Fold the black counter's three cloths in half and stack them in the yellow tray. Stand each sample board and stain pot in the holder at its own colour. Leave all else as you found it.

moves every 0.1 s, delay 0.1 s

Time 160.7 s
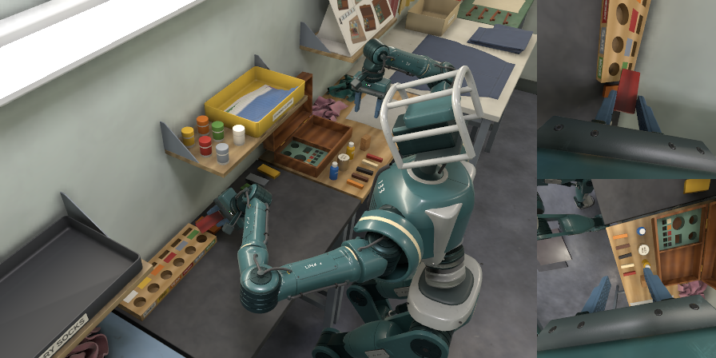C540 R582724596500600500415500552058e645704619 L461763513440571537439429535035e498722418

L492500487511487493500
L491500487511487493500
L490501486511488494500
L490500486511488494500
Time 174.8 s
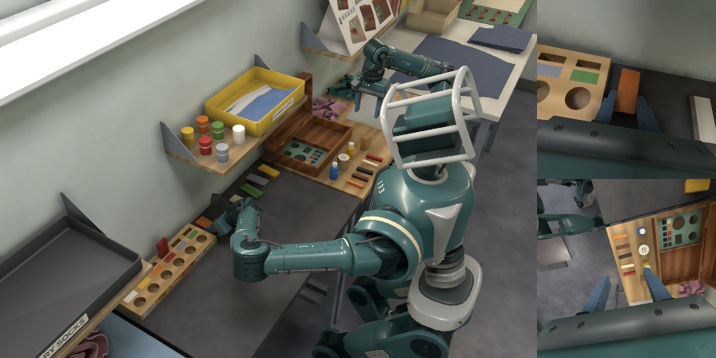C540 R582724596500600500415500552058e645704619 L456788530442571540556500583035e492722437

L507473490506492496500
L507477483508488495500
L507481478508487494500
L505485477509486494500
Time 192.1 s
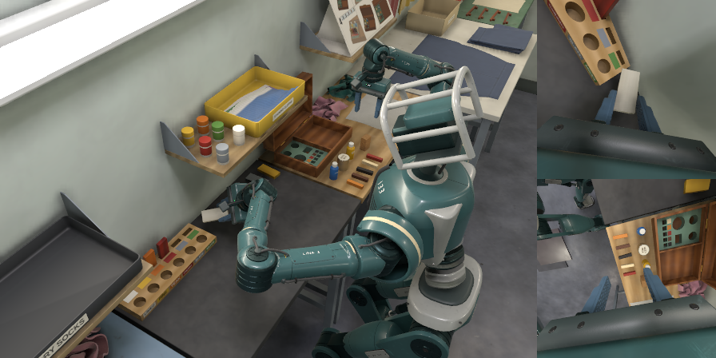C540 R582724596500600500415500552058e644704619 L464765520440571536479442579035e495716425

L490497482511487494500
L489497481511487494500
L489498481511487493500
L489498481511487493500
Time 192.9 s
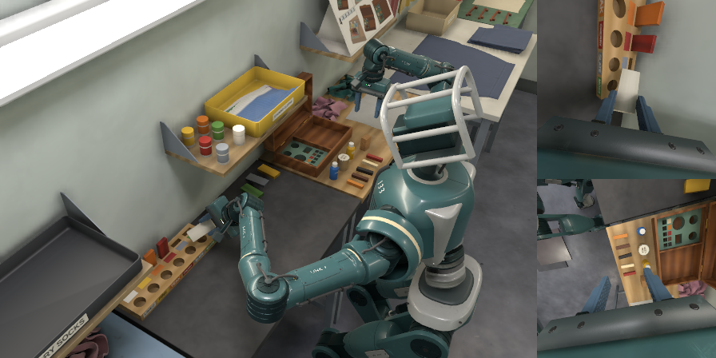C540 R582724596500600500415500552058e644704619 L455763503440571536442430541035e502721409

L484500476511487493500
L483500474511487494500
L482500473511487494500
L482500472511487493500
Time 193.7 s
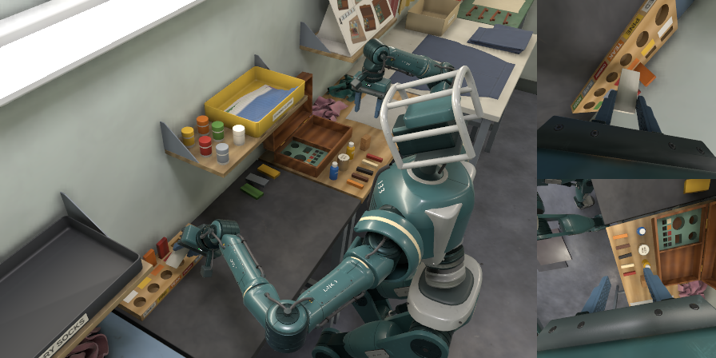C540 R582724596500600500415500552058e644704619 L440764480440571536422439491035e512725395

L480501473510487494500
L480501474510487494500
L480500475511487493500
L481500477511487493500
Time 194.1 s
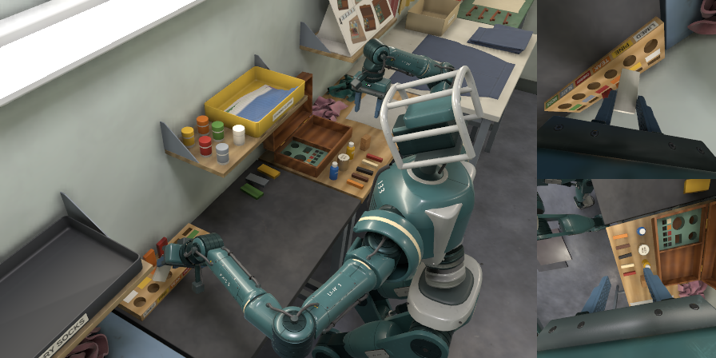C540 R582724596500600500415500552058e645704619 L432764468440571536421450465035e515726392

L482501479511487494500
L483501482511487494500
L485501484511487493500
L486501488511487493500
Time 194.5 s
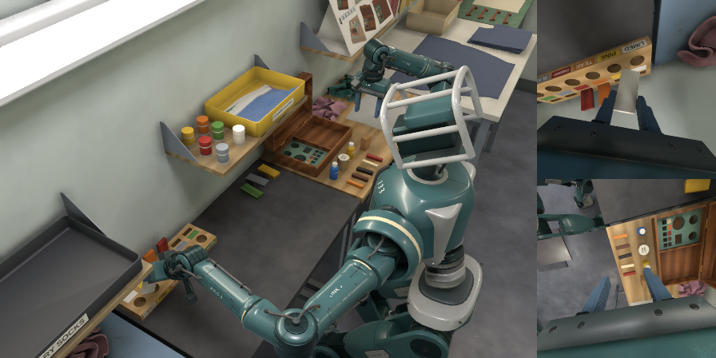C540 R582724596500600500415500552058e644704619 L424764459440571536425466443035e516726392

Re500501500 L486502492510487494500e495496505
L484502497510487494500
L479502502511487493500
L474506509511488493500
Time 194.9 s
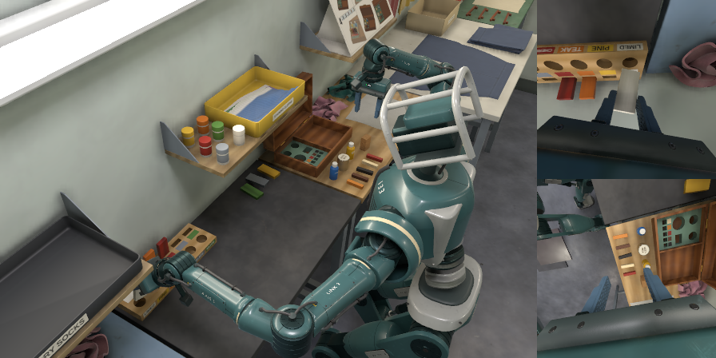C540 R582724596500600500415500552058e644704619 L417765455439571536436484425035e514725394

L470507514510489494500
L474505514506493496500
L481504511
L490502506
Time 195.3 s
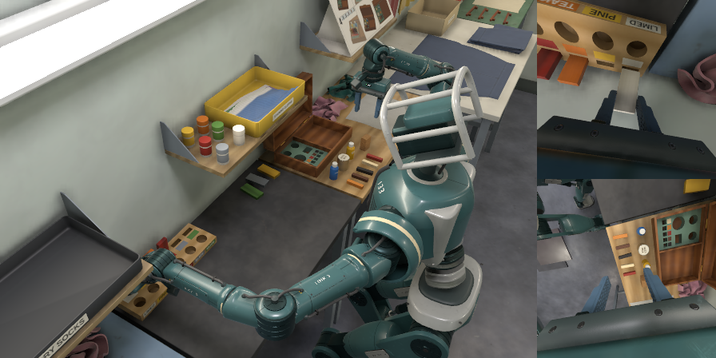C540 R582724596500600500415500552058e644704619 L405767460441571537448501415035e505725404

hold
hold
hold
L501501500
L501503500
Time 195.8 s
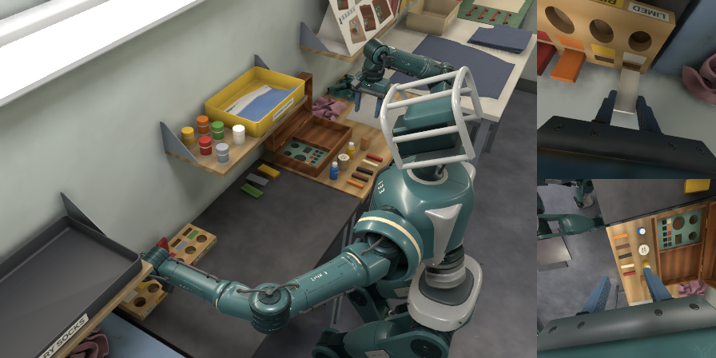C540 R582724596500600500415500552058e644704619 L403768461440571537448501415035e503725407

L501505499
L500505499
L500505500
L500506500
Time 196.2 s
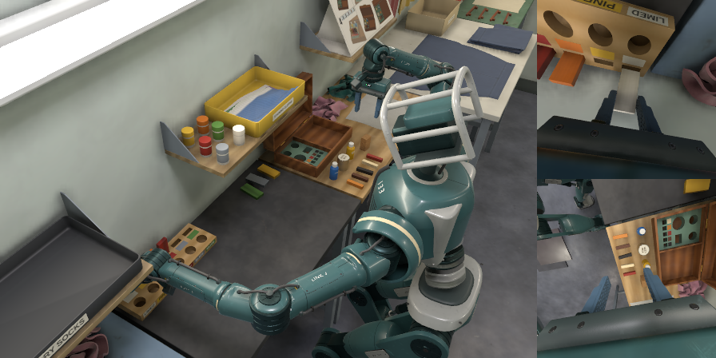C540 R582724596500600500415500552058e644704619 L403769461440571537448500415035e503726407

L500506500
L500506500
L500505500
L500505500
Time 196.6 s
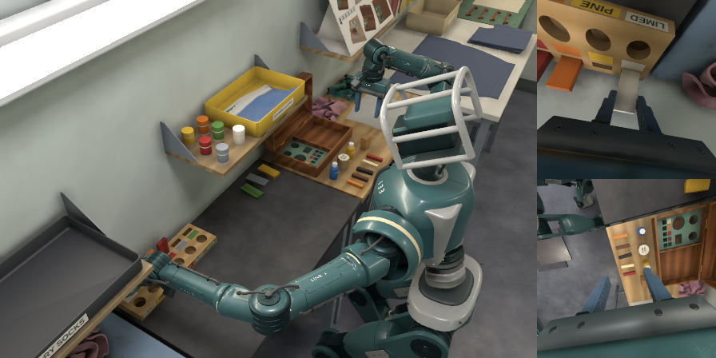C540 R582724596500600500415500552058e644704619 L403772461440571537448501415035e503727407

L500506500
L500506500
L500505500
L500505500
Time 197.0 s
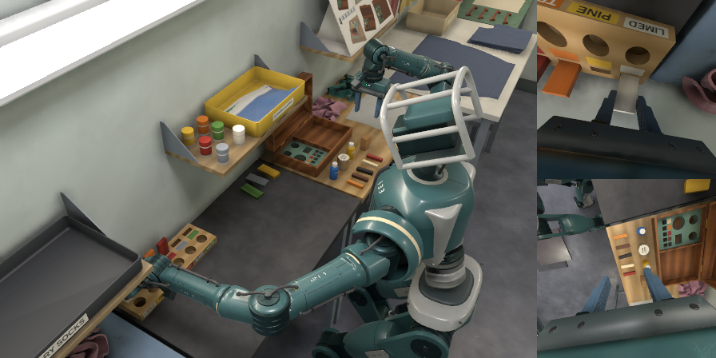C540 R582724596500600500415500552058e644704619 L403774461440571537448501415035e503728407

L500505500
L500504500
L501504500
L500500500
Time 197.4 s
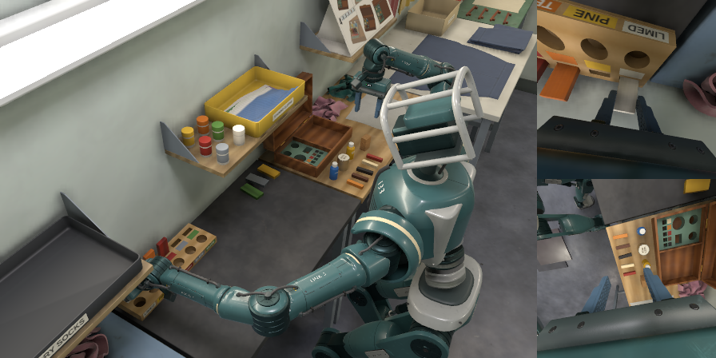C540 R582724596500600500415500552058e644704619 L403776461440571537448501415035e503728407

hold
hold
hold
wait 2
L500500500500500500510
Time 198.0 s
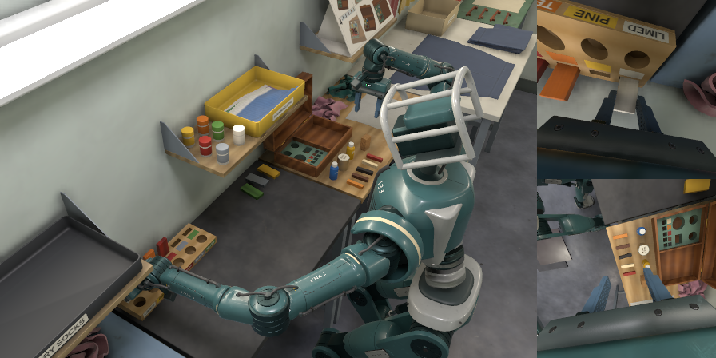C540 R582724596500600500415500552058e644704619 L403776461440571537448501415035e503728407

L500500500500500500509
hold
hold
hold
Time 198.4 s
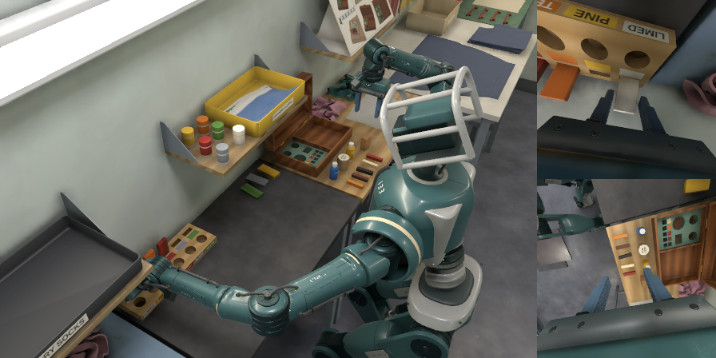C540 R582724596500600500415500552058e644704619 L403776461440571537448501415044e503728407

hold
L507492496
L514484492
L519480489497504503500
L522483489493508505500
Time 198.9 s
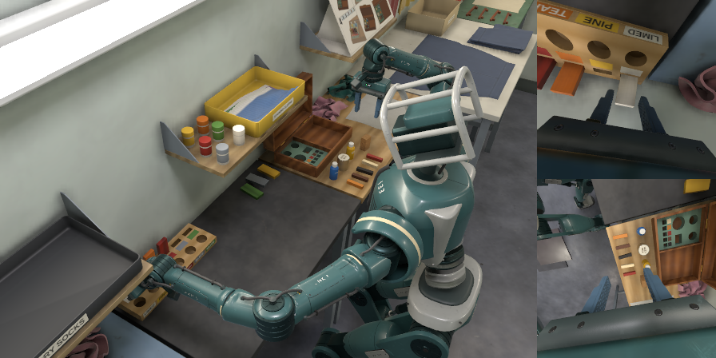C540 R582724596500600500415500552058e644704619 L407771459440571537447500415044e505727404

L523487492491510506500
L522491497490512507500
L518495502489512507500
L515498506489512506500
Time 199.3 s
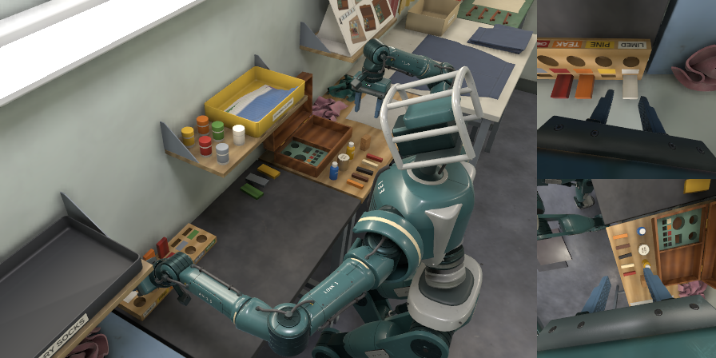C540 R582724596500600500415500552058e644704619 L417766456439570536435482426044e513726395

L515500510489513506500
L517500513489513506500
L518500516490512506500
L518500519490512506500
